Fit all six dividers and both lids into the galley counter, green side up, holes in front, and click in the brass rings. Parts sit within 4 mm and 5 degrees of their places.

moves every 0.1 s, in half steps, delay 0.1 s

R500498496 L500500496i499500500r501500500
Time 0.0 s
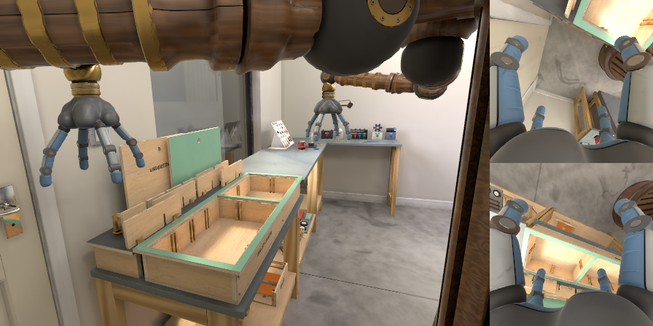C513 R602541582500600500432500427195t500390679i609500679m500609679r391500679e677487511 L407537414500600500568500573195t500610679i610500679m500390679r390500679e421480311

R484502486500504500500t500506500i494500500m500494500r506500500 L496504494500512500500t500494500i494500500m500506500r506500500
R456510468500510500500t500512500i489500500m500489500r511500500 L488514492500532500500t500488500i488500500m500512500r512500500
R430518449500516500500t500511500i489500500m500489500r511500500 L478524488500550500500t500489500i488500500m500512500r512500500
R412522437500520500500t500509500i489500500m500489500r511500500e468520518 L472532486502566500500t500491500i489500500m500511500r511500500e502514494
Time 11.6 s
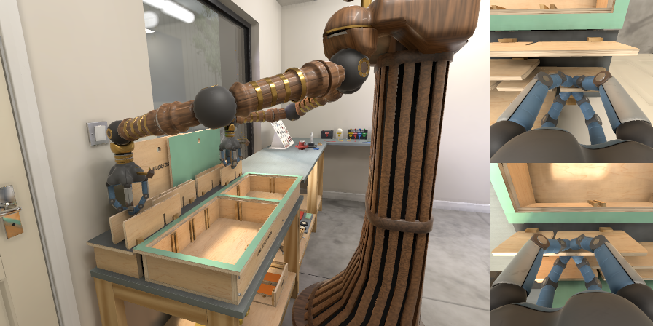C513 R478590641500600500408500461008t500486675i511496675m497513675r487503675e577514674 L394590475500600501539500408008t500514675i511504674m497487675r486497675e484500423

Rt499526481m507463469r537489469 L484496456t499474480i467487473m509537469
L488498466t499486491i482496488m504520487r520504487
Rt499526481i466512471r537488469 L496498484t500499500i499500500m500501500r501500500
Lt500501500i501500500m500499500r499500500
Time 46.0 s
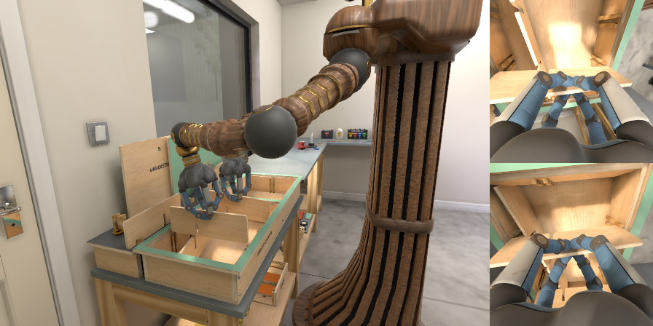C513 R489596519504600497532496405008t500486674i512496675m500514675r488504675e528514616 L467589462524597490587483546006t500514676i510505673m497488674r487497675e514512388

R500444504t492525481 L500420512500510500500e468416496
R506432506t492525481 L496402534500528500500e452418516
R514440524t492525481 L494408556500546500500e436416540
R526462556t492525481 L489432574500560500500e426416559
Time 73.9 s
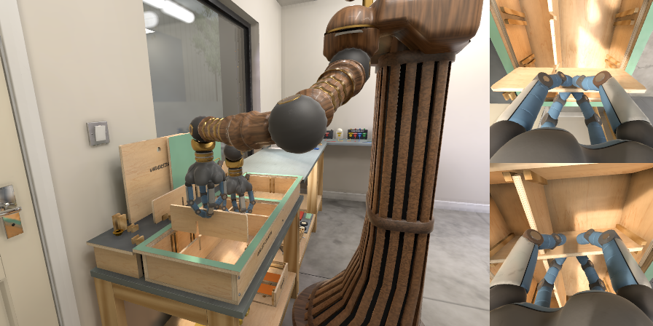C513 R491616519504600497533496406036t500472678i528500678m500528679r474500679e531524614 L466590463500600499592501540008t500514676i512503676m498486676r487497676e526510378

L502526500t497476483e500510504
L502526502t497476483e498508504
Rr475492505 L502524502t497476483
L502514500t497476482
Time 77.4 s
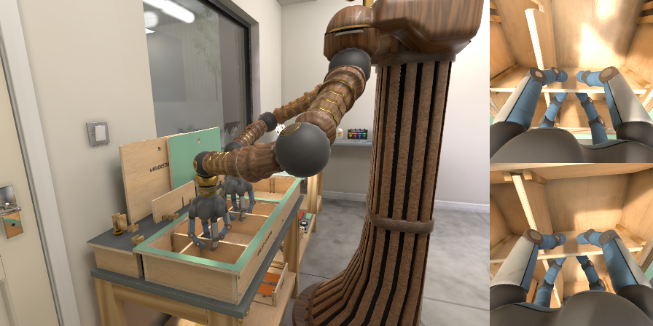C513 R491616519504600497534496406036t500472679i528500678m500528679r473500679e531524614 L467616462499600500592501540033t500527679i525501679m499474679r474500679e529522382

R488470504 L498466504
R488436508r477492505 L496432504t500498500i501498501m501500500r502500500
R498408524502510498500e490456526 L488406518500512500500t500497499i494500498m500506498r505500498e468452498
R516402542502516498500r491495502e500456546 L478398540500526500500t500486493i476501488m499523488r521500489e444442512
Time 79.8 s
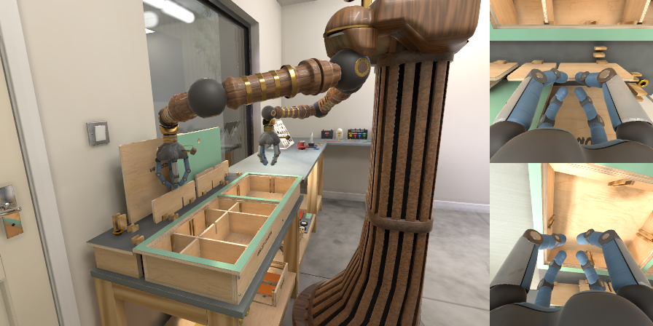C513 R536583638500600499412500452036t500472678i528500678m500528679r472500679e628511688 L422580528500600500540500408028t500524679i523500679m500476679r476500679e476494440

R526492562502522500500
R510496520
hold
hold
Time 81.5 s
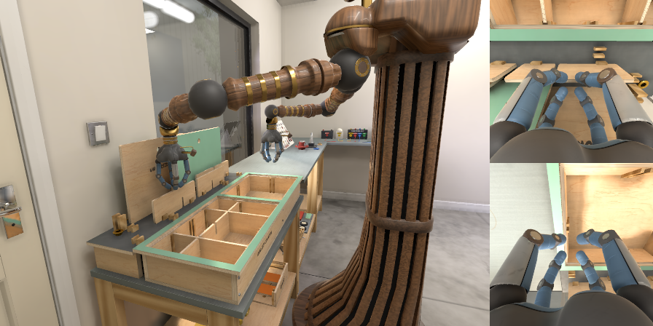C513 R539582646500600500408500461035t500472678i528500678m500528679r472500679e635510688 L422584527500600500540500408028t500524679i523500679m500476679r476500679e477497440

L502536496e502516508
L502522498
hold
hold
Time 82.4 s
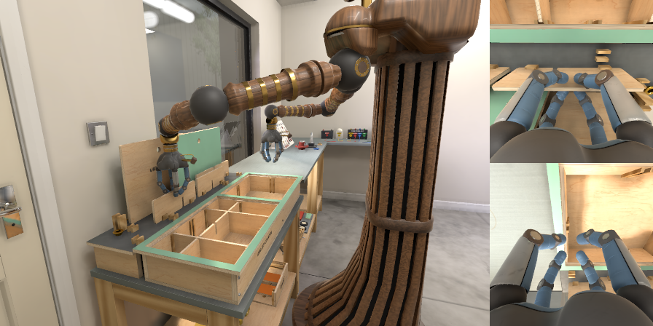C513 R539582646500600500408500461035t500472678i528500678m500528679r472500679e635510688 L422590527500600501540501408019t500519679i520500679m500480679r480500679e477499440

Lt500485491i478500487m500523486r523500486
Lt500475483i465500474m500536473r536501473
Lt500473481i464498472m502537471r537502471
Lt500473480i467495473m504538469r537505469
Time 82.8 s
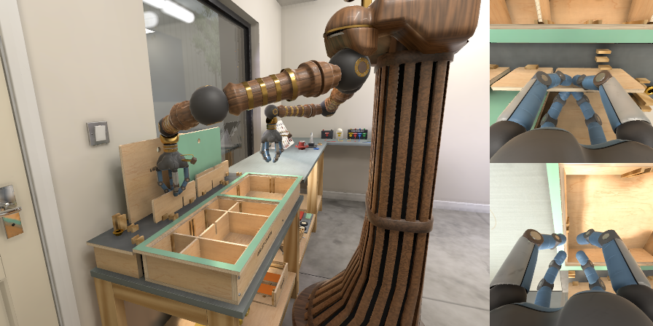C513 R539582646500600500408500461035t500472678i528500678m500528679r472500679e635510688 L422590527500600501540501408010t500515677i512504675m497486676r486497676e477499440

Li468494474r537505469
Lt500473480m505538468r538506468
L502492498i468493473
L502470498
L504446496500500500500i468492474r538507469
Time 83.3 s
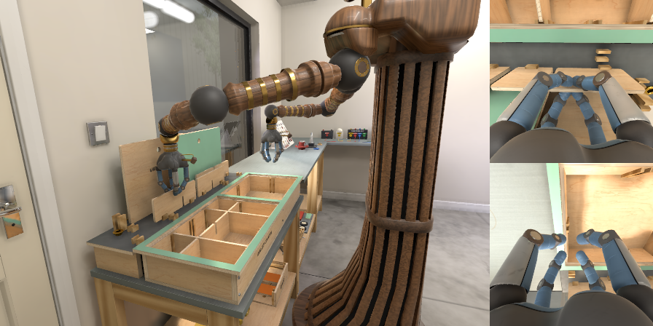C513 R539582646500600500408500461035t500472678i528500678m500528679r472500679e635510688 L422587527500600501540501408008t500514676i511504674m497486676r487497676e477498439

L518440486500488500500
L538450474500472500500t499473480i468491474m505538468r538509468e506478464
L560472458500452500500e516490444
L578492447500438498500e526508432
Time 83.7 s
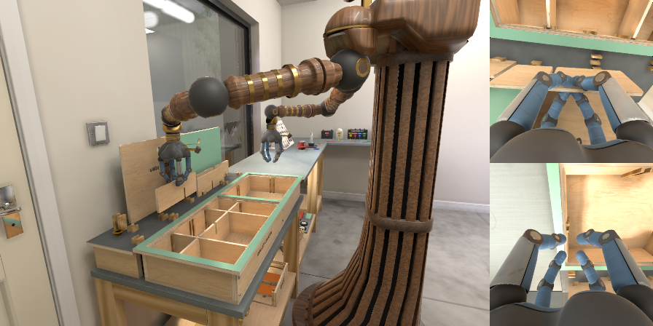C513 R539582646500600500408500461035t500472678i528500678m500528679r472500679e635510688 L429577522499600500558501419008t500514676i511504674m498486676r487496675e479493430

L586502441500432498500t499473480i468489474m505538468r537510468e533518428
L586504441500430498500e537520428
L588506443500430498500t499473480i468488474m506538468r538511468e541524430
L588506443500430498500e544528434
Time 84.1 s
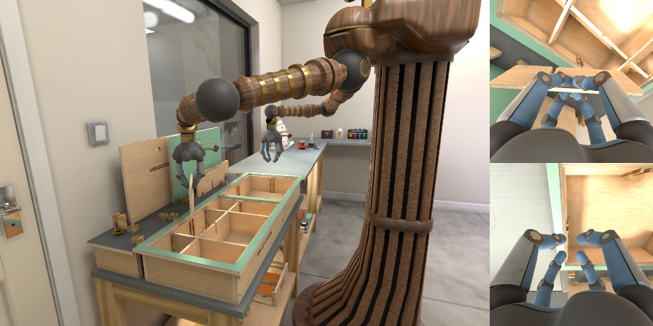C513 R539582646500600500408500461035t500472678i528500678m500528679r472500679e635510688 L448578510499600500591501459008t500514676i511504674m498486676r487496675e488497413

L588504443500432498500t499473480i468487474r538512468e548528434
L586504443500432498500e550528438
L584504443500432498500t499473479i468486474r538513468e554528438
L582506445500434498500e556530444
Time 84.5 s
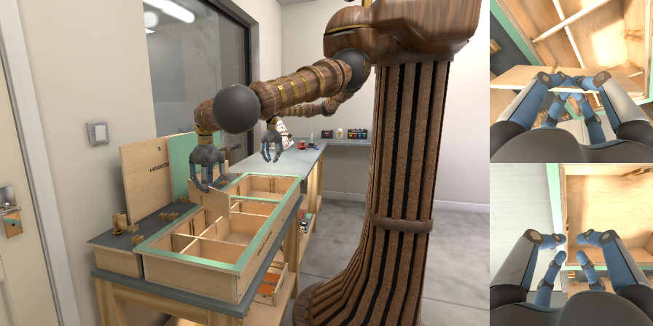C513 R539582646500600500408500461035t500472678i528500678m500528679r472500679e635510688 L467579498498600500600502509008t500514676i511504674m498486676r487496676e500503398

L568508454500446498500t499473479r538514467e550532456
L550512468500460498500t499473479i469485474r538515467e536526472
L526510484500478498500t499473479m507539467
L508502494t499473479i469484474
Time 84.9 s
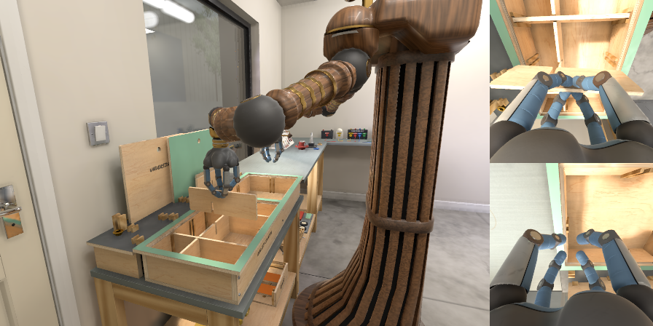C513 R539582646500600500408500461035t500472678i528500678m500528679r472500679e635510688 L478582491499600500592501539008t500514676i511504674m498486676r487497675e509508391

Lt498473479r538516467
Lt498473479i469483474
Lt498473479r538517467
Lt498473479i469482474m508539467
Lt498473479
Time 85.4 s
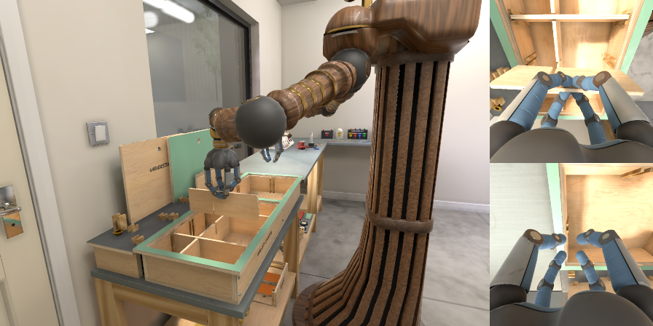C513 R539582646500600500408500461035t500472678i528500678m500528679r472500679e634510688 L478582490499600500592501540008t500514676i511504674m498486676r487497676e509509391

Lt498473479i469481474r538518466
L502500500t498473479
L504518500500496502500t498473479i469480474r538519466
L506536500498492502500t498473479m509539467
L506538500t498473479i469479475r538520466
L504530500500498502500t498472479
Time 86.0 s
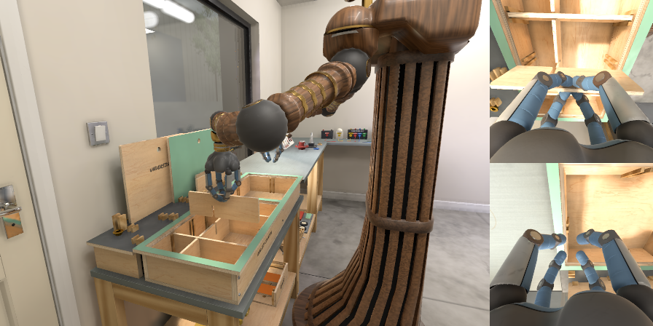C513 R539582646500600500408500461035t500472678i528500678m500528679r472500679e634510688 L478587491499600499590502543008t500514676i511503674m498486676r487497676e510512392

L504528498t498472479i469478474r538521466
L502526498t498472479
L502526498t498472479e500508504
L502524500t498472479i469477474r538522465e498506506
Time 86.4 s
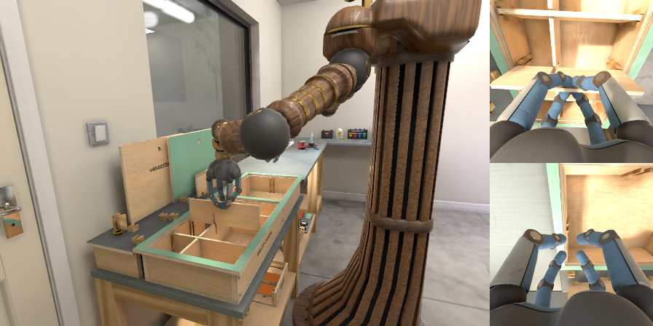C513 R539582646500600500408500461035t500472678i528500678m500528679r472500679e634510688 L478594491498600500590502543008t500514676i511503675m498486676r487497676e512516392

L502514500t498472479m510539467
L502502498t498472479r538523465
Lt498472479
Lt497472479
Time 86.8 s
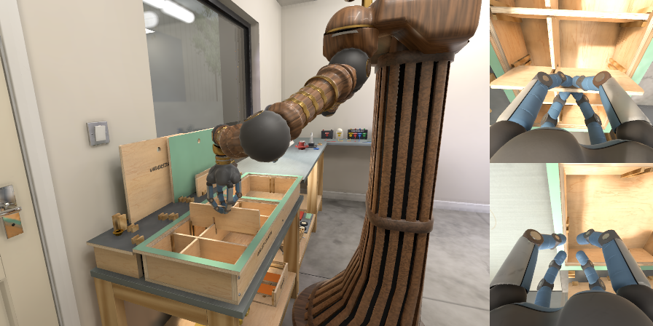C513 R539582646500600500408500461035t500472678i528500678m500528679r472500679e634510688 L478597491498600500590502543008t500514676i511503675m498486676r487497676e512516392

Lt497472478
Lt497472478
Lt497472478m511539466
Lt497472478
L502502500t497472478
L502516500t497472479
L502534500t497472478
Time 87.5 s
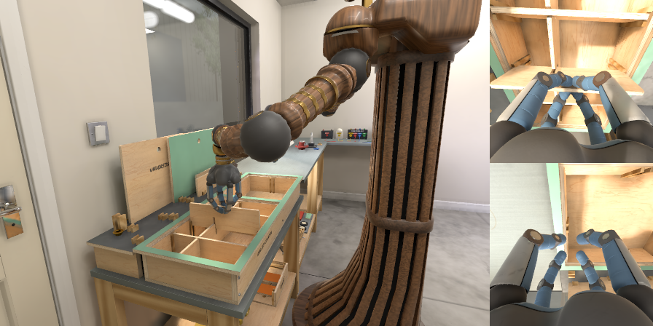C513 R539582646500600500408500461035t500472678i528500678m500528679r472500679e634510688 L478597491498600500590502543008t500514676i511503675m498486676r487497676e512516392

L500548500t497472478
L500554498500500502500t497472478
L502550498t497472478m512539466e506522508
L504544498t497472478e502516508
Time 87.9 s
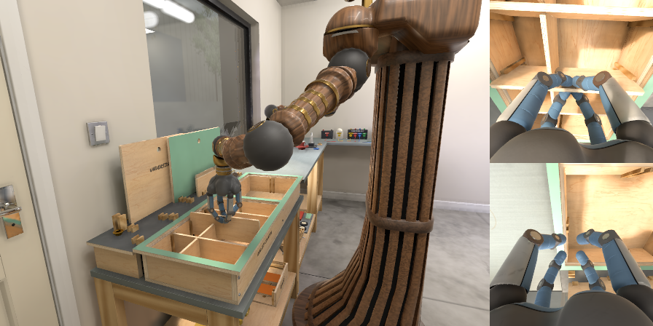C513 R539582646500600500408500461035t500472678i528500678m500528679r472500679e634510688 L478610491498600500590502543008t500514676i511503675m498486676r487497676e514523394

L502536498t497472478e502514508
L502528500t498478485i474483481m506533475r532517474e502512506
L502514500t499492495i491496495m504512493r511504493
Lt500501500i501500500m500499500r499500500
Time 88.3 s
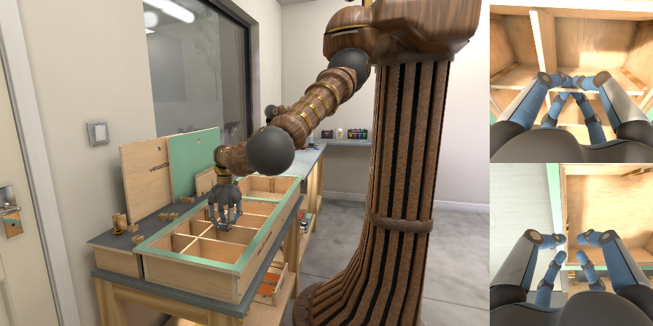C513 R539582646500600500408500461035t500472678i528500678m500528679r472500679e634510688 L478615491497600500590503543009t500514676i511504675m498486676r487497676e514525395

Lt500501500
Lt500501500i502499500m501499500r499501500
Lt500502499i502499500m501499499r499501499
Lt500506500i507498501m501494500r494502500
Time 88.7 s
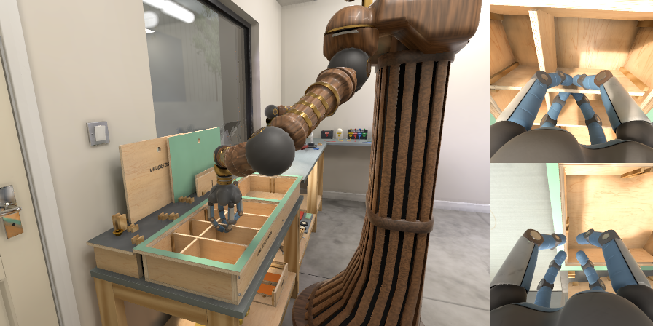C513 R539582646500600500408500461035t500472678i528500678m500528679r472500679e634510688 L478616491497600499590503543014t500517677i514504675m497483677r484496676e514525395

Lt500509501i511497502m502491501r490503501
Lt500509502i512496503m503490502r488504502
Lt500505502i508498503m502494502r493502502
Lr498501502
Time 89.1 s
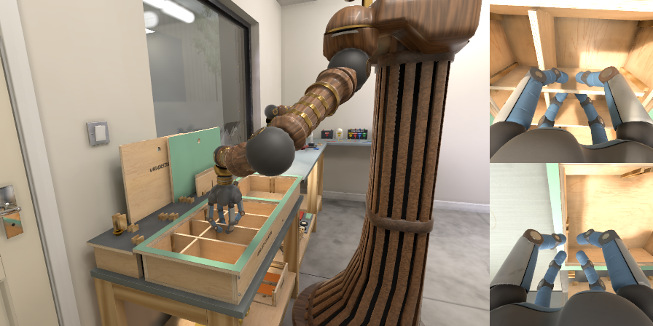C513 R539582646500600500408500461035t500472678i528500678m500528679r472500679e634510688 L479616491497600499590503543033t500526678i525501677m500474678r473500678e515525395

hold
Li502499501
Li502499501
hold
L500492498
L500464498i502498501
L502430500
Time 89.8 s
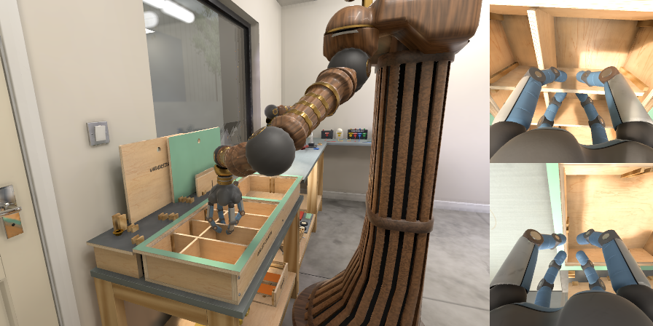C513 R539582646500600500408500461035t500472678i528500678m500528679r472500679e634510688 L478614491497600500590503543034t500527679i527500679m500473678r474500679e514523394

L502402502i501500500e480456492
L500388506500504500500t500501500m500499500r499500500e470444498
L492388526500510498500e456446516
L486396548500518498500e440450538
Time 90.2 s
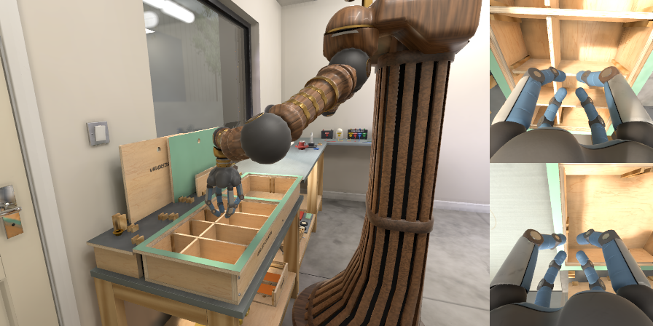C513 R539582646500600500408500461035t500472678i528500678m500528679r472500679e634510688 L478593492497600500591503541035t500527679i528500679m500473678r473500679e509513393

L477412570498528498500e426454559
L471428588498534498500e417458581
L467438600500538500500e419456591
L467442600500540500500
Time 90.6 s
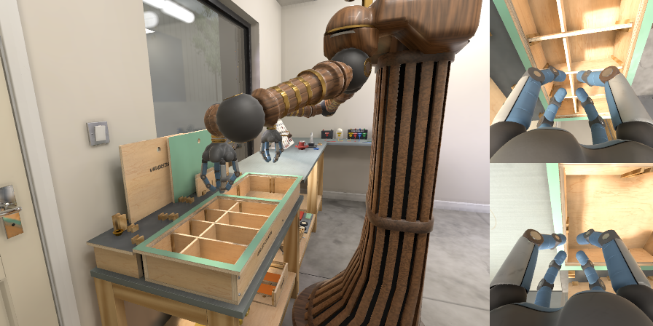C513 R539582646500600500408500461035t500472678i528500678m500528679r472500679e634510688 L472575508498600500598502521036t500528679i528500679m500472678r473500679e492503409

L467442600500540500500
L467442600500538500500
L467442598500538500500
L469442598502540500500e457456600
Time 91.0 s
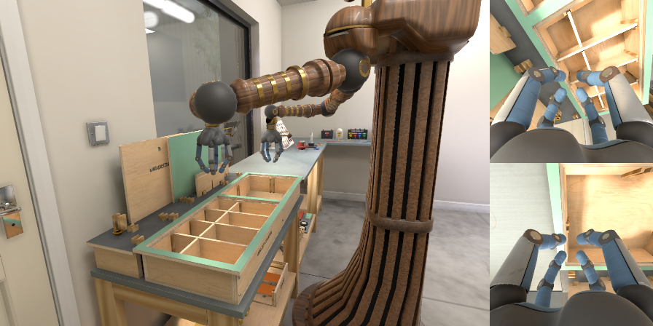C513 R539582646500600500408500461035t500472678i528500678m500528679r472500679e634510688 L464562530498600499600501491036t500528679i528500679m500472678r473500679e479495430

L467442598502540500500
L467442598502538500500
L467444596502538502500
L467444596500538502500e483462606
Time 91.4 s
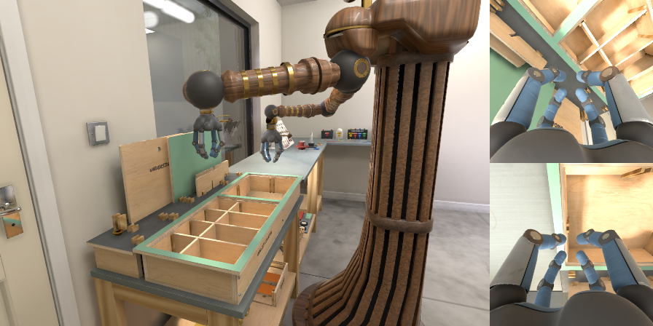C513 R539582646500600500408500461035t500472678i528500678m500528679r472500679e635510688 L457550553500600500592500462036t500528679i528500679m500472678r473500679e473486452

L467444596500538500500e489458606
L467442598502540502500e495458606
L467444596502540502500e501464608
L467442596500538502500e509466616
